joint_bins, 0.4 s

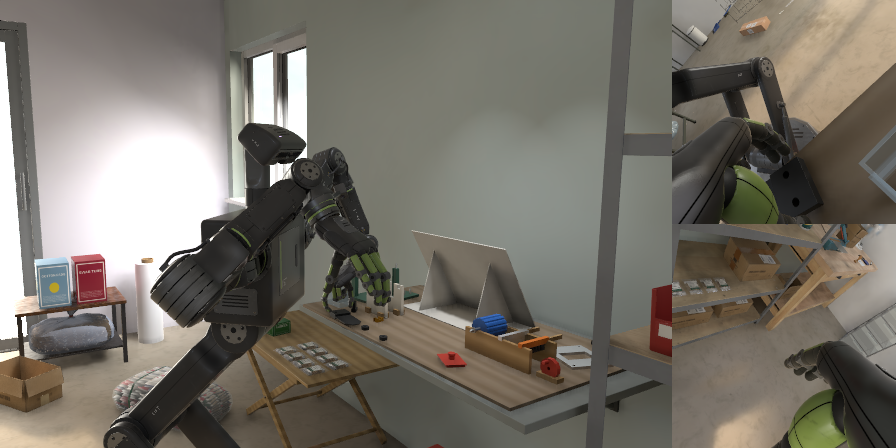R joints 100 80 -53 135 -92 111 -112, 326 -329 310, 0 0 -100, 94 -34 0, 96, tips 15 -12 123, 21 106 124, 4 106 125, -13 107 122, -28 104 102. L joints -9 129 -55 116 -37 56 6, 116 480 43, 7 0 -100, 80 60 5, 64, tips 15 -7 125, 24 -86 125, 7 -86 126, -10 -40 66, -21 -39 59. Torso joints 349. Base. Camera 513 -1300 571, -22 97 -14, 97 22 0

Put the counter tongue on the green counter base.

128 128 128 128 128 128 128 255 128 128 128 128 128 128 128 128 128 128 128 128 128 128 128 121 119 132 125 123 123 132 170 128 128 128 128 128 128 128 128 128 128 128 128 128 128 128 128 128 128 128
